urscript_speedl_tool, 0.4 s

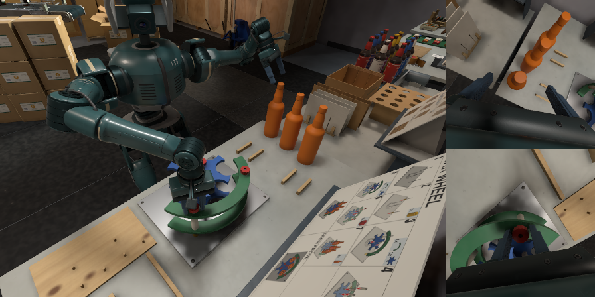R -65 573 402, -1 100 0, -95 -1 -32, 38. L 252 421 983, 45 85 -27, -51 0 -86, 110. Base. Camera 724, 2 65 76, 100 -3 0

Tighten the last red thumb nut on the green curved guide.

speedl(in_tool([0.001, 0.001, -0.001, 0.02, 0.00, -1.95]), a=5) # right
rq_move(167) # right
speedl(in_tool([0.000, 0.000, 0.000, 0.00, 0.00, 0.00]), a=5) # left
rq_move(0) # left
set_base([0.000, 0.000, 0.000])
